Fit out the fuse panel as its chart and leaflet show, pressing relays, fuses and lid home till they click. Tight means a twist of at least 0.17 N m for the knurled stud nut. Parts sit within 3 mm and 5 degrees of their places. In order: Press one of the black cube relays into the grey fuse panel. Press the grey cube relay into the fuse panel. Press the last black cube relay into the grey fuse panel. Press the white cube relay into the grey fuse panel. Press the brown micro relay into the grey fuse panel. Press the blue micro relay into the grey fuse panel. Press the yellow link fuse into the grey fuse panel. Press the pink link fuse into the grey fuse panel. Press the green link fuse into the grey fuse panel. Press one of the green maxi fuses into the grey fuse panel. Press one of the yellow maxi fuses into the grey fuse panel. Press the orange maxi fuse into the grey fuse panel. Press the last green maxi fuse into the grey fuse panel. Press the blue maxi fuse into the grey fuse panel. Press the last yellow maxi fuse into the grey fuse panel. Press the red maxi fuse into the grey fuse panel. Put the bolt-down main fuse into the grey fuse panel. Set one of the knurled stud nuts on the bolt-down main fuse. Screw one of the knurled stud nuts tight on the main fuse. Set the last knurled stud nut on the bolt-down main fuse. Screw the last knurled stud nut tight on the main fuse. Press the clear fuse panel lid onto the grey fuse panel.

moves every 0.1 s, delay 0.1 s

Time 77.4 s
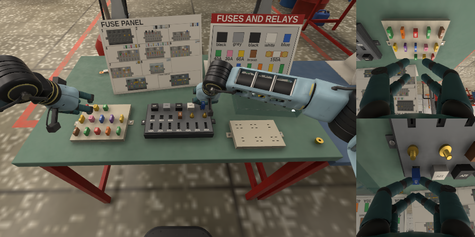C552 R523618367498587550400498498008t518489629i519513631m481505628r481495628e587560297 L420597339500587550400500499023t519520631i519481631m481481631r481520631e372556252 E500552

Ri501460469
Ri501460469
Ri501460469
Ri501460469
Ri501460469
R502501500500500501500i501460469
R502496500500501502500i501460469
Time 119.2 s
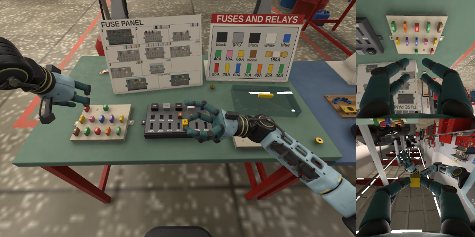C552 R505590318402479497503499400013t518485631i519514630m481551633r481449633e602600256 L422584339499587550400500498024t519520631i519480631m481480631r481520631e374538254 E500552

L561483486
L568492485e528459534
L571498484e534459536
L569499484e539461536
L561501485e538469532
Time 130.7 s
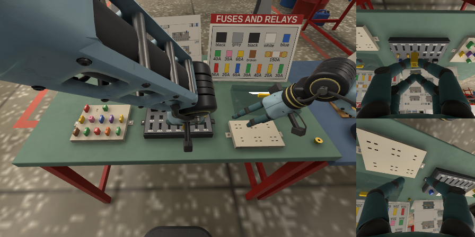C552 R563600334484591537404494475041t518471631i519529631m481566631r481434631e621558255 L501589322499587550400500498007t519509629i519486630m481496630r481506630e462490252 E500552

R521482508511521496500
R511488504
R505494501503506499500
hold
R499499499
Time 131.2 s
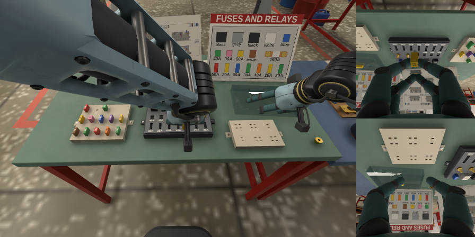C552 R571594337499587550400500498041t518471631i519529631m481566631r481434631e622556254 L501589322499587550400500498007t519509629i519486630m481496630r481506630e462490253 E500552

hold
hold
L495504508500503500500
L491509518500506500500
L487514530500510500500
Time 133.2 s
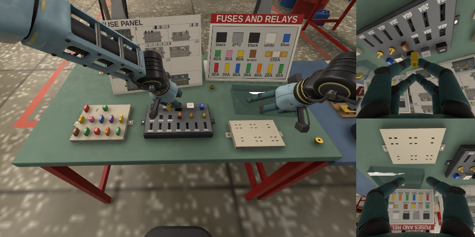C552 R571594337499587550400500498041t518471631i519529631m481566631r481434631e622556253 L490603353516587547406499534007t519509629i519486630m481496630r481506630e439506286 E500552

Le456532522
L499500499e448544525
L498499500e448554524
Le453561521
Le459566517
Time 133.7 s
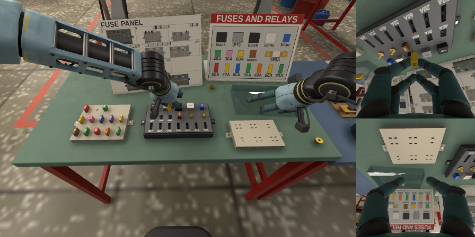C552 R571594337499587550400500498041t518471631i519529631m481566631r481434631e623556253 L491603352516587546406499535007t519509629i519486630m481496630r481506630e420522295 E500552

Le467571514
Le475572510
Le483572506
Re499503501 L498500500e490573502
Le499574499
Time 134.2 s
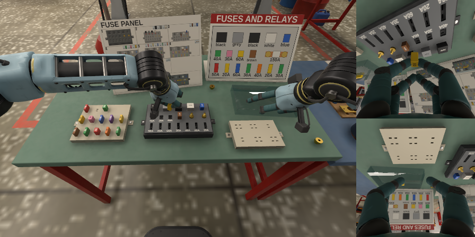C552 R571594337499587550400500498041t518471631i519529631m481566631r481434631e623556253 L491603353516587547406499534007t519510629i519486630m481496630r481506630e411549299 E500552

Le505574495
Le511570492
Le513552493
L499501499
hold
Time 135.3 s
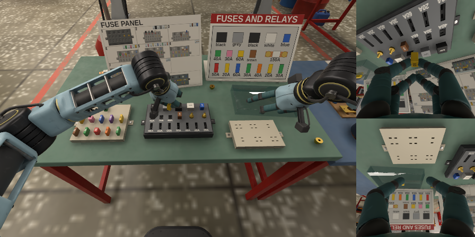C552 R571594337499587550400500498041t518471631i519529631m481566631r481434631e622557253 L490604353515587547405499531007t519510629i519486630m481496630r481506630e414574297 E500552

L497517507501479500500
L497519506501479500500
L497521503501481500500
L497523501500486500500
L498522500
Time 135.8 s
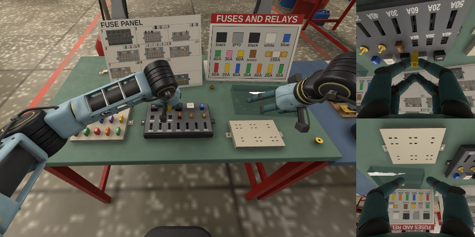C552 R571594337499587550400500498041t518471631i519529631m481566631r481434631e622557253 L489611356501587550400499505007t519510629i519486630m481496630r481506630e420578297 E500552

L499516500
hold
hold
hold
hold
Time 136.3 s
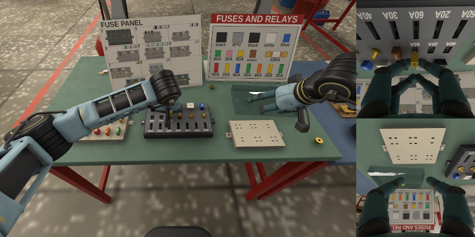C552 R571594337499587550400500498041t518471631i519529631m481566631r481434631e622557253 L489617356499587550400499500007t519510629i519486630m481496630r481506630e420579297 E500552

L499501498
L499503498
L499506498500499500500
L499507498
L499508499
L499509499
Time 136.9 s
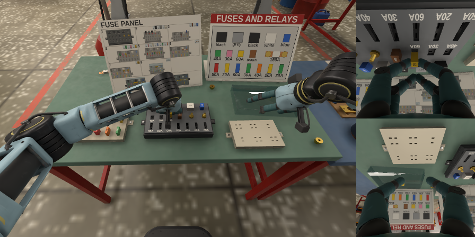C552 R571594337499587550400500498041t518471631i519529631m481566631r481434631e622557253 L489619356499587550400499499007t519510629i519486630m481496630r481506630e420580296 E500552

L499507499
hold
hold
hold
L499504500
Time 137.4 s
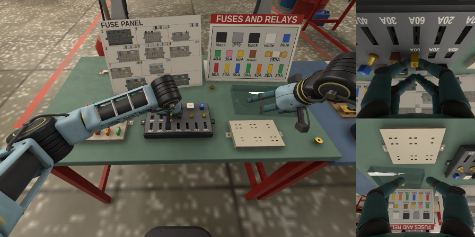C552 R571595337499587550400500498041t518471631i519529631m481566631r481434631e622557254 L489620356499587549400499499007t519510629i519487630m481496630r481506630e420581296 E500552

L499507499
L499509499
L499511499
L498512500
L498513500
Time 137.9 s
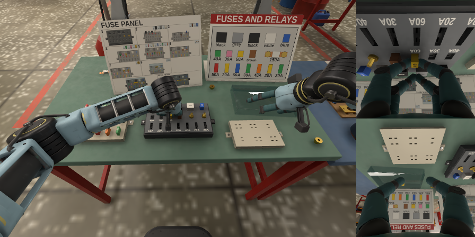C552 R571594337499587550400500498041t518471631i519529631m481566631r481434631e622557254 L489622356499587549400499499007t518510629i519487630m481496630r481505630e421582296 E500552

Lt500475484i500538473
L499510500
L499506500
L499502500
L499499500
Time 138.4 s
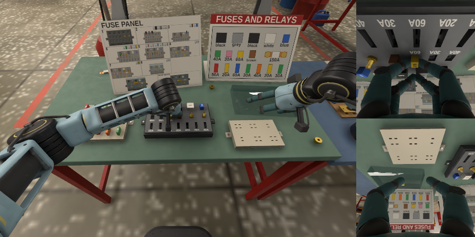C552 R571595337499587550400500498041t518471631i519529631m481566631r481434631e622557255 L489622357499586550400499499007t518510629i519487630m481496630r481505630e421582297 E500552

L499497500
hold
hold
L499497499
hold
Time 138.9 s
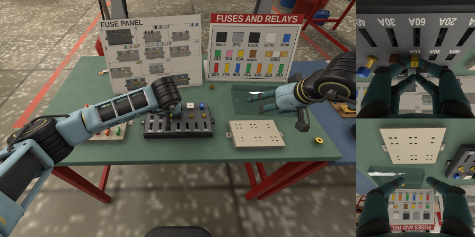C552 R571594337499587550400500498041t518471631i519529631m481566631r481434631e622557253 L489621356499587549400499499007t519510629i519486630m481496630r481505630e420581296 E500552

hold
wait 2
L498496499
hold
hold
L499496498
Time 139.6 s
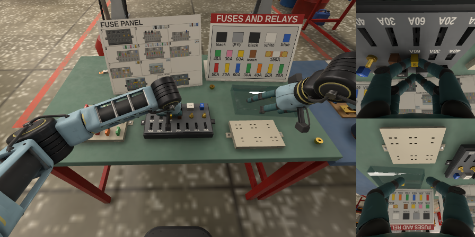C552 R571594337499587550400500498041t518471631i519529631m481566631r481434631e622557253 L489621356499587550400499499007t519510629i519486630m481496630r481505630e420581295 E500552

L499496498
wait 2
Lt500487494i500522489m500522487r500479488
Lt500499500i500499500m500499500r500499500
Lt500502500i500498500m500498500r500502500
Lt500504500i500496500m500496500r500504500
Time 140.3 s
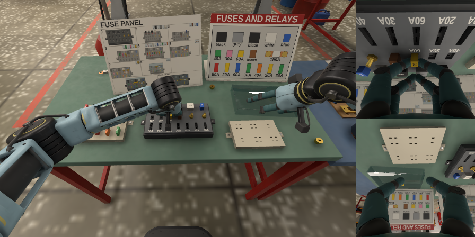C552 R571594337499587550400500498041t518471631i519529631m481566631r481434631e622557253 L489620356499587550400499499011t519511630i519484631m481494631r481507631e420581296 E500552

Lt500507500i500495500m500490500r500509500
Lt500508501i500494500m500489500r500509500
Lt500504501i500498500r500508500
Li500502500
hold
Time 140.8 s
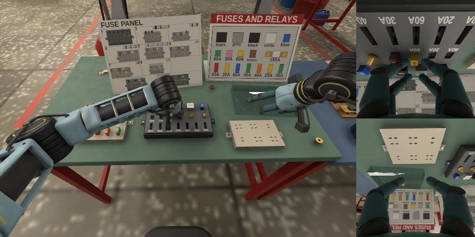C552 R571595337499587550400500498041t518471631i519529631m481566631r481434631e622557253 L489620356499587550400499499023t519519630i519480630m481483631r481516631e420581296 E500552

hold
Lm500499500
hold
L499501499
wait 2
L499500499
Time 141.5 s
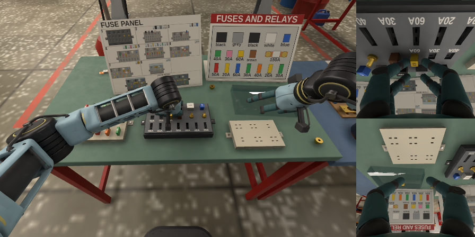C552 R571594337499587550400500498041t518471631i519529631m481566631r481434631e622557253 L489621356499587549400499499020t519518631i519482631m481481631r481518631e420581296 E500552

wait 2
L500499499i500499501
hold
L501497499
L501496499
L501492499
L500490499
L499490499
L499492499
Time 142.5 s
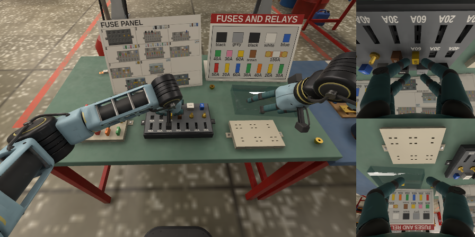C552 R571595337499587550400500498041t518471631i519529631m481566631r481434631e622557253 L489618356499587550400499499021t519518631i519481631m481481631r481518631e421580296 E500552

hold
hold
hold
hold
Lt500496501i500506500m500505500r500496501
hold
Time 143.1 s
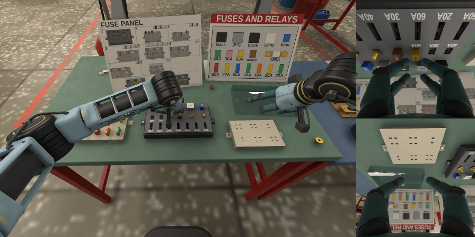C552 R571594337499587550400500498041t518471631i519529631m481566631r481434631e622557253 L489617356499587549400499499019t519518631i519482632m481482631r481517631e421580297 E500552

Lt500496500i500506499m500505500r500496500
Lt500494500i500506500m500505500r500495500
Lt500494500i500506500m500505500r500494500
Li500505500m500505500
Lt500494500i500506500m500505500r500495500
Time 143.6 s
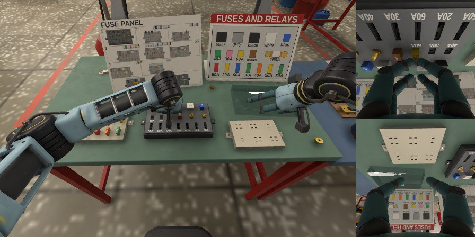C552 R571594337499587550400500498041t518471631i519529631m481566631r481434631e622557253 L489617356499587549400499499001t519509631i519492631m481490631r481510631e421580297 E500552

Lt500495500i500505500m500505500r500494500
L498500499t500498499i500502499m500502499r500498499
Lt500491495i500514493m500513494r500487494
L497502499501499500500t500495498i500508497m500507498r500494498
L498505499t500491497i500514494m500512495r500488495
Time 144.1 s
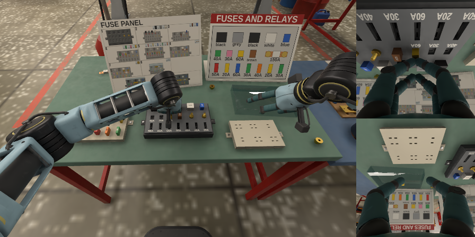C552 R571594337499587550400500498041t518471631i519529631m481566631r481434631e622557253 L489617356499587550400499499000t519506631i519493631m481494631r481506631e421580297 E500552

L498508499t500481489i500529482m500527483r500473483
L498511499t499472480i500540467m500538468r500461468
L498513499t500471480i500541465m500539467r500461467
L498514500
L498514500m500538468
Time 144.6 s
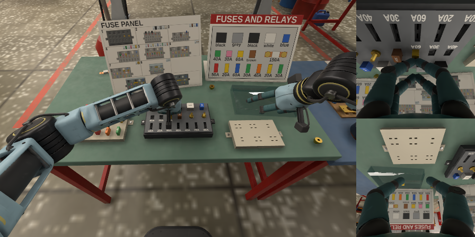C552 R571595337499587550400500498041t518471631i519529631m481566631r481434631e622557254 L489618357499586551400500498000t519506631i519493632m481495630r481505631e421581297 E500552

hold
L498511500
L498506500
L498500500
L498494500
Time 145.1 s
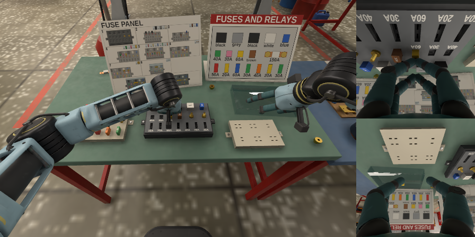C552 R571595337499587550400500498041t518471631i519529631m481566631r481434631e622557254 L489618356499587550400500498000t519506631i519493632m481495630r481505631e421581297 E500552

L498491500
L498491499
hold
hold
hold
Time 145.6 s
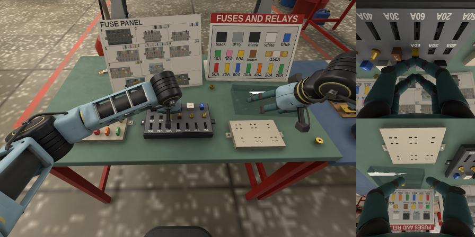C552 R571594337499587550400500498041t518471631i519529631m481566631r481434631e622556253 L489616356498587550400499498000t519506631i519493632m481495630r481505631e420580296 E500552

hold
hold
hold
L499500500
L499500500
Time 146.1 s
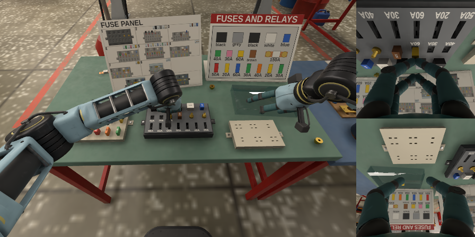C552 R571595337499587550400500498041t518471631i519529631m481566631r481434631e622557253 L489616356498587550400499498000t519506631i519493632m481495630r481505631e421580297 E500552

hold
hold
L499499500
L499497500
L499495499
L499494499
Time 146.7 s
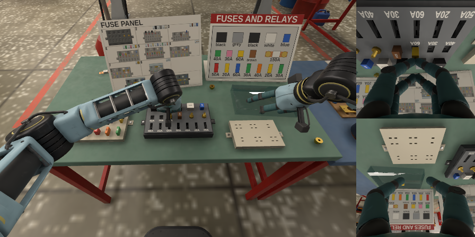C552 R571594337499587550400500498041t518471631i519529631m481566631r481434631e622557253 L489615356498587550400499498000t519506631i519493632m481495630r481505631e421579297 E500552

hold
L499497499
hold
hold
hold
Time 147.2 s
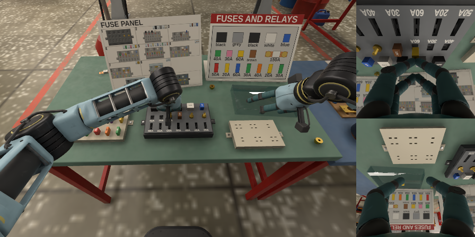C552 R571594337499587550400500498041t518471631i519529631m481566631r481434631e622557253 L489614356498587550400499498000t519506631i519493632m481495630r481505631e421579297 E500552

hold
hold
L499499498
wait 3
L499501498502500499500
L499503497503500499500
L499504497
L499503498
L499505499
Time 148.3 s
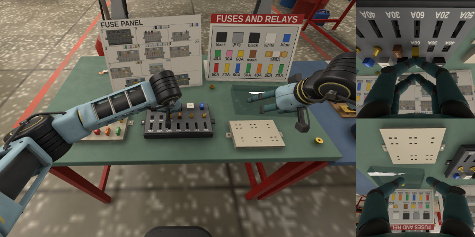C552 R571594337499587550400500498041t518471631i519529631m481566631r481434631e622557253 L489615356499585552400500498000t519506631i519493632m481495630r481505631e420580296 E500552

L499507499
L499507499
hold
hold
hold
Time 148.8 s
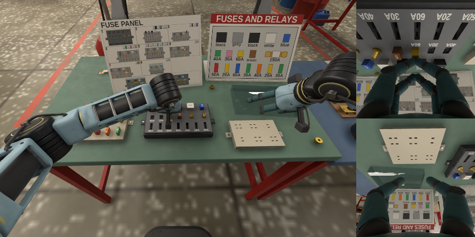C552 R571594337499587550400500498041t518471631i519529631m481566631r481434631e622557254 L489616356499585553400500498000t519506631i519493632m481495630r481505631e420581296 E500552

L499505500
L499507500
L499509499
L499511499
L499513499
L499513500
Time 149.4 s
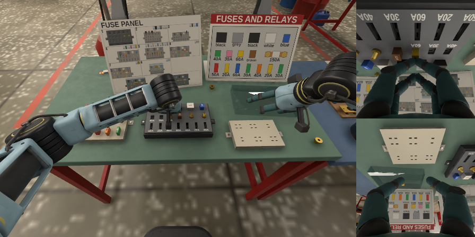C552 R571595337499587550400500498041t518471631i519529631m481566631r481434631e622557254 L489618356499585553400500498000t519506631i519493632m481495630r481505631e420581296 E500552

hold
L499510499500500500500
hold
hold
hold
hold
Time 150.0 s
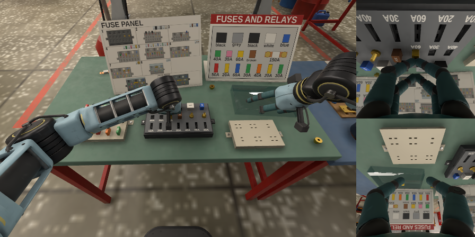C552 R571595337499587550400500498041t518471631i519529631m481566631r481434631e622557255 L489618356499585553400500498000t519506631i519493632m481495630r481505631e420581297 E500552

hold
hold
L499506499
L499502499
L499499499
L499497499
L499496499
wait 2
